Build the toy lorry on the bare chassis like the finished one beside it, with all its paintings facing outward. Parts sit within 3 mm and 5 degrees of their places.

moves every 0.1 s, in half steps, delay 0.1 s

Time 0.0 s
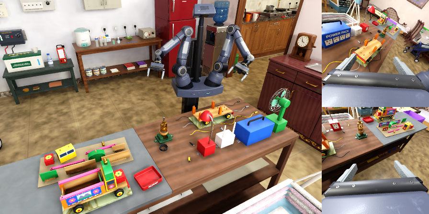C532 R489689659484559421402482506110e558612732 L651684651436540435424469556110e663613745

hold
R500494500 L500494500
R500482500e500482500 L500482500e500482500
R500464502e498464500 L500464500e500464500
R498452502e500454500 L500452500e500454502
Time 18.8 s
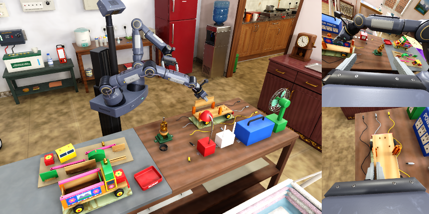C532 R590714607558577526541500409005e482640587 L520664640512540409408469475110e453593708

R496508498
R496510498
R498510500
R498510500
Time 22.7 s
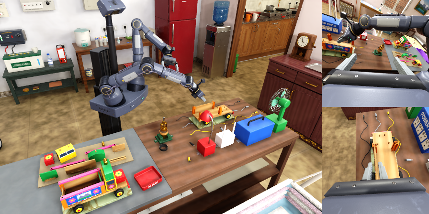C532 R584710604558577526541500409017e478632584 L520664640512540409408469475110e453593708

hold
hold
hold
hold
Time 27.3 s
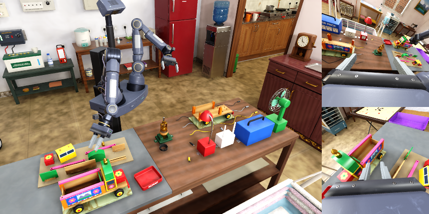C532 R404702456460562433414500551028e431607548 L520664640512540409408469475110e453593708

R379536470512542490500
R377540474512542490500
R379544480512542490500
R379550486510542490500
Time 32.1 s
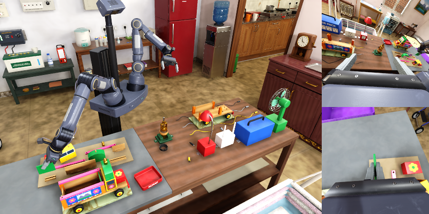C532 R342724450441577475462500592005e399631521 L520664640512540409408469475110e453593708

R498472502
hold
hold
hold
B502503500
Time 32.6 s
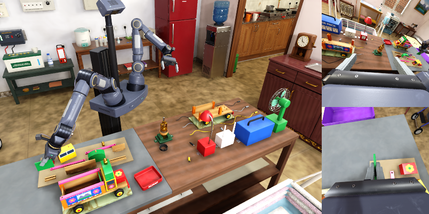C532 R342719450441577476462500592005e398628523 L520664640512540409408469475110e453593708

R500496502 B508511500
B517523499
B525534499
B531542499
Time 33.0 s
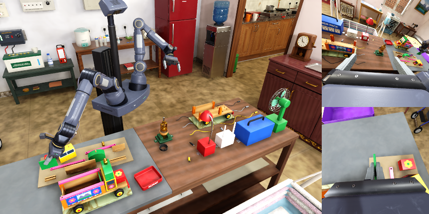C532 R348719453441577476462500592005e403627526 L527664643512540409408469475110e458593710

B535548499
B536550498
B534548498
B530542499
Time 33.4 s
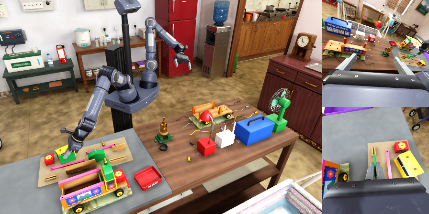C532 R373719465440577476462500593005e430627538 L553664655511540409408469475110e486593722

B525533500
B517522500
B507510499
hold
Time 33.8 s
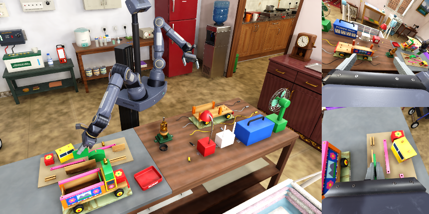C532 R385719471440577476462500593005e441627544 L564664660511540409408469475110e497593728

hold
hold
hold
hold
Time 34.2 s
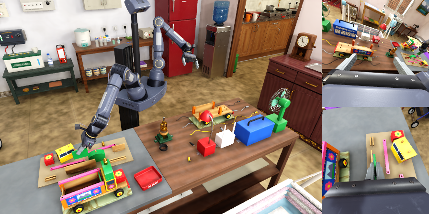C532 R384719470441577476463500593005e441628543 L563664659511540409408469475110e497593728

hold
hold
R514478504
R532456505
R554436508500494500500
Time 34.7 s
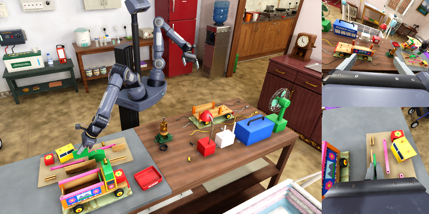C532 R384718471441577476462500593005e441627544 L563664659511540409408469475110e497593728

R569430514500486500500
R581428519500482500500
R591430525500480500500
R599436533500480500500
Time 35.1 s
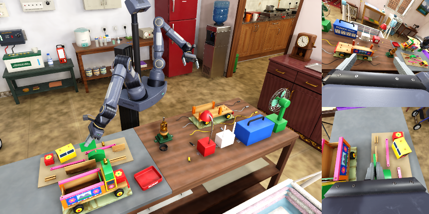C532 R401703473443577470453500588005e446612556 L563664659511540409408469475110e497593728

R603442539500480500500
R605448540500480500500
R605452542502478500500
R606458544502478500500
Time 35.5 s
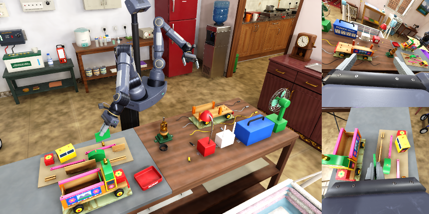C532 R420692480448576462442500581005e447603567 L563664659511540409408469475110e497593728

R606462546500480500500
R608466550500480500500
R606470550500480500500
R606474550502480498500
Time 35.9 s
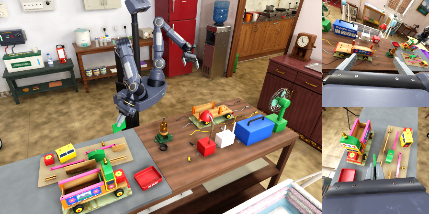C532 R443684490454576455430500571005e444597577 L563664659511540409408469475110e497593728

R608476552502478498500
R608478554500478500500
R608480556500480500500
R610484558500480500500
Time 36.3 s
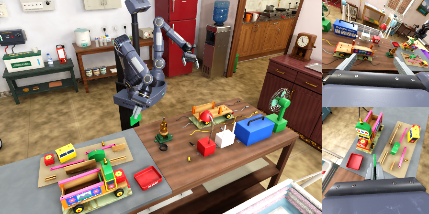C532 R465679500462577449420500559005e442595582 L563664659511540409408469475110e497593728

R606486556500480500500
R608488558500478500500
R606490558502478500500
R608492560502478500500
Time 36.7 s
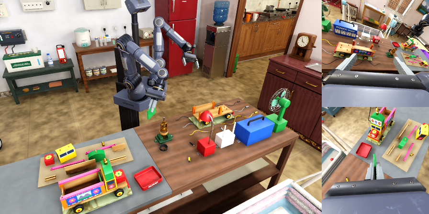C532 R489676512470576443412500547005e446595582 L563664660511540409408469475110e497593728

R610492562500478500500
R606494560500480498500
R604498561500480498500
R606500564500478500500
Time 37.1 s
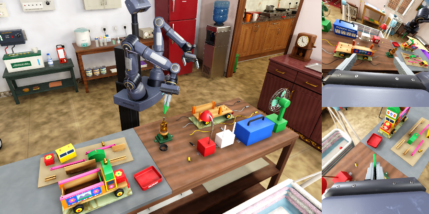C532 R514674526480577439405500531005e459597580 L564664660511540409408469475110e497593728

R606502566500478500500
R606502566500478500500
R602504565500478498500
R604506567500478498500
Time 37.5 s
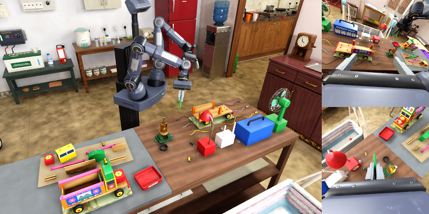C532 R534675538488577437402499517005e469599581 L564664660511540409408469475110e497593728

R600508565500480498500
R600512567500478500500
R600516569500478500500
R600518571500478500500
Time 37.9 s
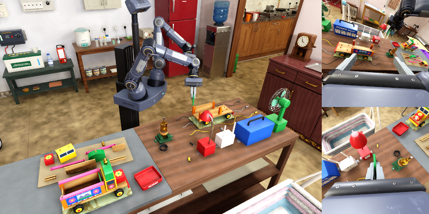C532 R556677552498577436400499502005e484603584 L564664660511540409408469475110e497593728

R598520571500478498500
R599524573500478498500
R594528571500478498500
R595532573500478500500
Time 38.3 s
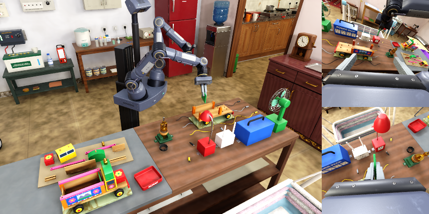C532 R581682569509577437401499485005e504614592 L564664660511540409408469475110e497593728

R589534573500478498500
R587544577500478498500
R579550573500478498500
R568554568500480500500
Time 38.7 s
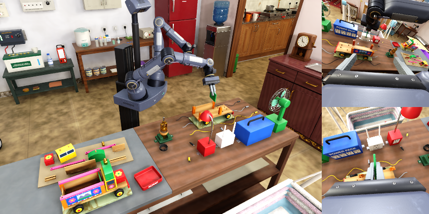C532 R597689583518577439404499471005e514623599 L564664660511540409408469475110e497593728

R554554562500482498500
R536550549500488498500
R523546539
R511534524
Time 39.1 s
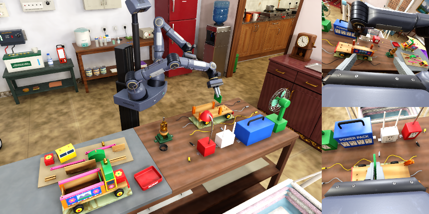C532 R610702597525577441408499460005e524637609 L564664660511540409408469475110e497593728

R505524516
hold
R496502502
R496498500
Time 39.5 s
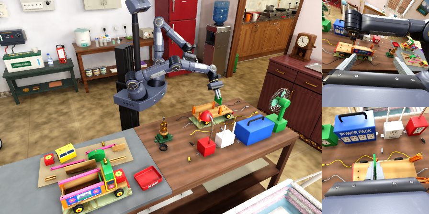C532 R612707600526577441409500460005e525640611 L564664660511540409408469475110e497593728

hold
R498498498502498500500
R498504498504498502500
R496508498506500502500
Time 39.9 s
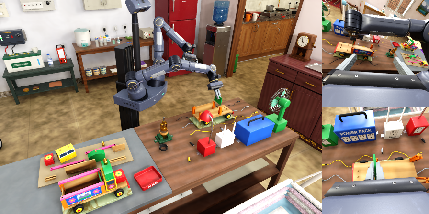C532 R612707600526577442409500459005e525639610 L564664660511540409408469475110e497593728

R496510498506500502500
R496510498506498502500
R498510498506498502500
R498512498504500502500
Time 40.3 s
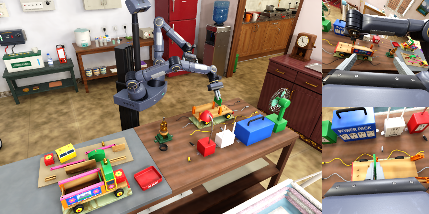C532 R612709600525580446409500458005e525640608 L564664660511540409408469475110e497593728

R498510498
R498506496
R498502496
R498504498496500498500
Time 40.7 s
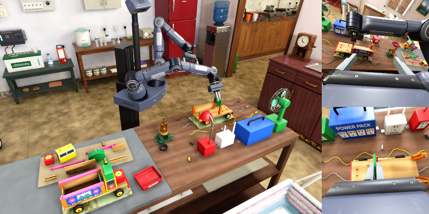C532 R612711600524581446409500458005e526641608 L564664660511540409408469475110e497593728

R496506502494500496500
R496508502494500496500
R496508500494500496500
R496508500
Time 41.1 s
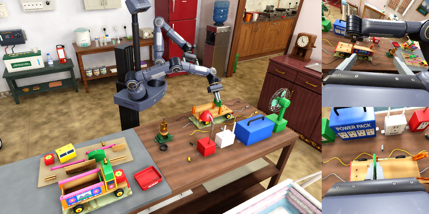C532 R611713600526579444409500458005e526641609 L564664660511540409408469475110e497593728

R496510500
R496510500
R498510500
R498510500
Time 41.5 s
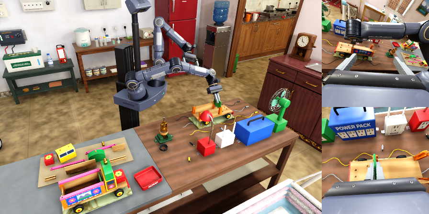C532 R611715600526577443409500458005e526642610 L564664660511540409408469475110e497593728

R498510500
R496510498
R496510498
R498510498
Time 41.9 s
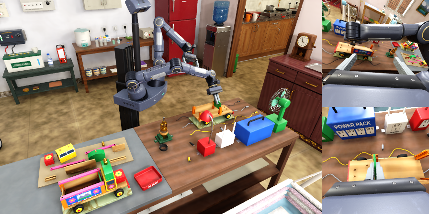C532 R611718600526577442409500458005e527644610 L564664660511540409408469475110e497593727

R498510500
R498510500
R496510500
R496510498
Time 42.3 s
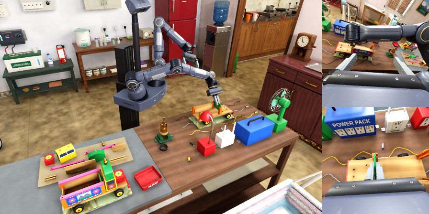C532 R611720600526578443409500458005e527645610 L564664660511540409408469475110e497593728

R498510500
R498510500
R498510500
R496510498
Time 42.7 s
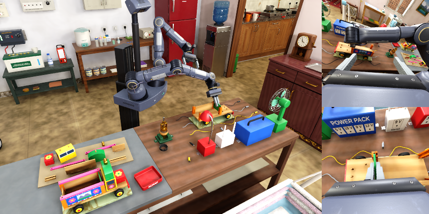C532 R611723600526577443409500458005e528646610 L564664660511540409408469475110e497593728

R498510500
R498510500
R498510500
R496508500
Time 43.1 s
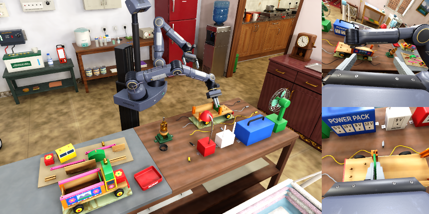C532 R611726600526577442409500458005e528648610 L564664660511540409408469475110e497593728

hold
hold
R498502498500500500512
hold
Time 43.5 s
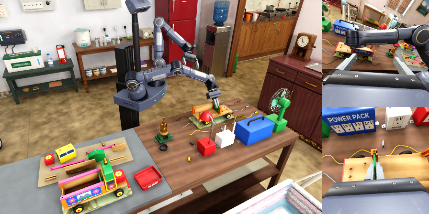C532 R611726600527577442409500458005e528648610 L564664660511540409408469475110e497593727

hold
hold
R498498498
hold
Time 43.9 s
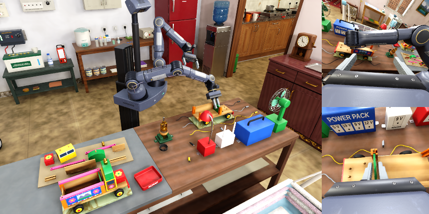C532 R611727600526577442409500458017e528649610 L564664660511540409408469475110e497593728

R496494502
R496486504
R494472508
R491454516
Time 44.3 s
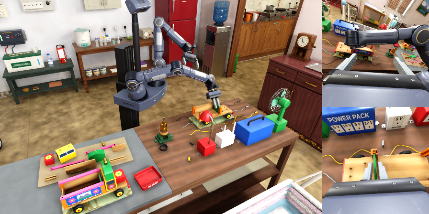C532 R611726601526577442409500459017e528648611 L564664660511540409408469475110e497593728

R485436521e486458512
R479416517
R470404509500502500511
R454400488500510500500
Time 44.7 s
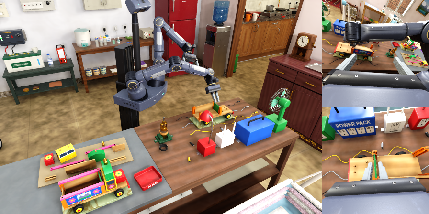C532 R608711605527577442409500458017e523635611 L564664660511540409408469475110e497593728

R439404468500516500500
R428416454502522502500
R420426447502524502500
R416440441502526502500
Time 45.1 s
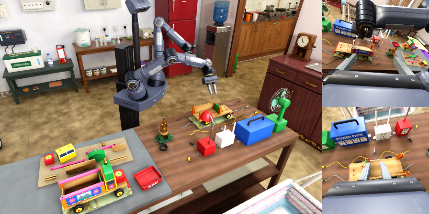C532 R597694599521577440405500468028e516624606 L564664660511540409408469475110e497593727

R410446437502526500500
R406454435502526500500
R406462433502526502500
R404470429502528502500
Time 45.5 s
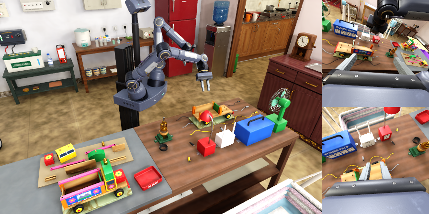C532 R580682587510578439401501485028e503612598 L564664660511540409408469475110e497593727

R404476433502526502500
R402480433502526500500
R400484431502526500500
R400490433502526500500
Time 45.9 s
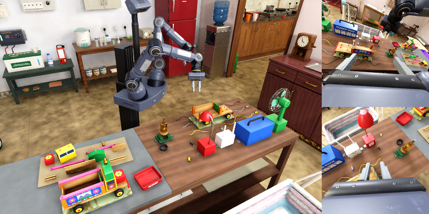C532 R557676571497580439400501506028e485602588 L564664660511540409408469475110e497593728

R400494433502526502500
R402498435502524500500
R400502435502526500500
R400506437502526500500
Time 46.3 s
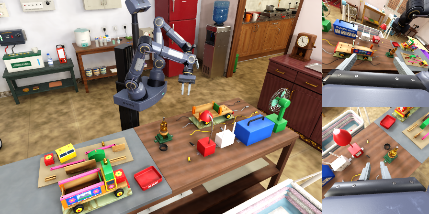C532 R539676559487580442402500522028e474599585 L564664660511540409408469475110e497593728

R400508437502526500500
R400512437502526500500
R402516441502524500500
R402522441502524500500
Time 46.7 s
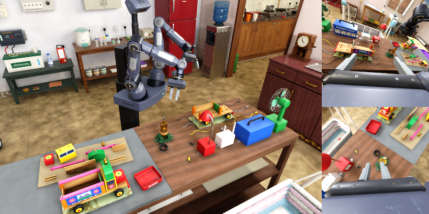C532 R516678544476581447409500542028e458596582 L563664660511540409408469475110e497593728

R398524441500526500500
R400528443500526500500
R402532447502524498500
R402536449502524498500
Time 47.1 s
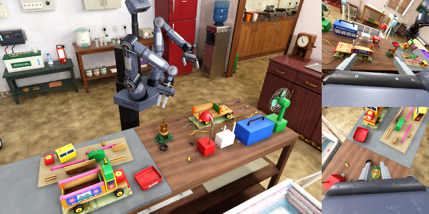C532 R498683533468582452417500556028e452596581 L564664660511540409408469475110e497593728

R402540451500524500500
R402546453500526500500
R404550455502526498500
R405554459502524498500
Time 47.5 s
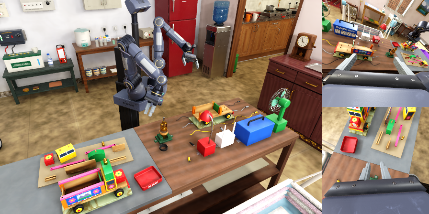C532 R475693521460583461430500571028e448596579 L563664660511540409408469475110e497593728

R407558463500524498500
R409562467500524498500
R413566471500526498500
R417572477500526498500
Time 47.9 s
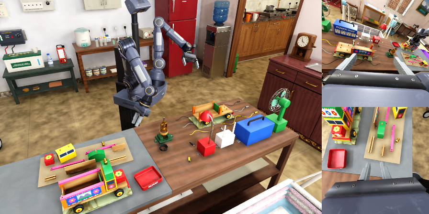C532 R456706513455584469444500583028e451600573 L563664660511540409408469475110e497593728

R419576481500524498500
R427574486502522498500
R438568492500518498500
R452558498500512500500
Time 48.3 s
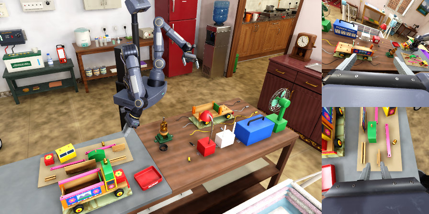C532 R440722509451585478459500591028e456608562 L563664659511540409408469475110e497593728

R464546501
R476532501
R486520502
R492508502
